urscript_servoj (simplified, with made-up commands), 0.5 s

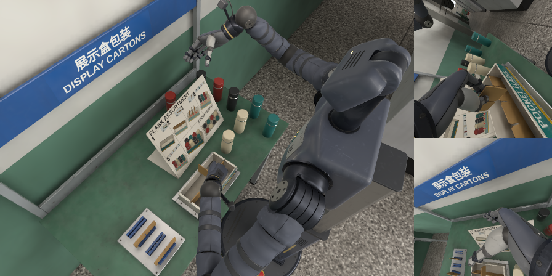R joints 55 41 -26 112 -110 83 -86, 556 -127 1348, 4 86 -51, 89 -26 -37, 96, tips 15 -12 123, 21 106 124, 4 106 125, -13 107 122, -28 104 102. L joints 19 53 -63 123 53 -35 -51, 346 80 969, 39 -15 -91, 16 98 -10, 0, tips 15 -40 123, 25 -51 125, 6 -52 124, -10 -42 56, -22 -41 51. Torso joints 896. Base. Camera 178 531 2024, 23 -48 -85, -87 -49 4
right: servoj([0.9563, 0.7185, -0.4518, 1.9621, -1.9254, 1.4508, -1.4966])
right: rq_move(0)
right: set_thumb([0.015, -0.012, 0.123])
right: set_index([0.021, 0.106, 0.124])
right: set_middle([0.004, 0.106, 0.125])
right: set_ring([-0.013, 0.107, 0.122])
right: set_little([-0.028, 0.104, 0.102])
left: servoj([0.3403, 0.9223, -1.1022, 2.1385, 0.9289, -0.6177, -0.8942])
left: rq_move(255)
left: set_thumb([0.015, -0.040, 0.123])
left: set_index([0.025, -0.051, 0.125])
left: set_middle([0.006, -0.052, 0.124])
left: set_ring([-0.010, -0.042, 0.056])
left: set_little([-0.022, -0.041, 0.051])
set_torso([0.896])
set_base([0.000, 0.000, 0.0000])

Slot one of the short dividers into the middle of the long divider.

left: servoj([0.3196, 0.8889, -1.1419, 2.0405, 0.9349, -0.5451, -0.9616])
left: set_thumb([0.021, -0.078, 0.100])
left: set_index([0.018, -0.032, 0.114])
left: set_middle([0.004, -0.033, 0.112])
left: set_little([-0.021, -0.041, 0.052])
set_base([0.000, 0.000, -0.0001])
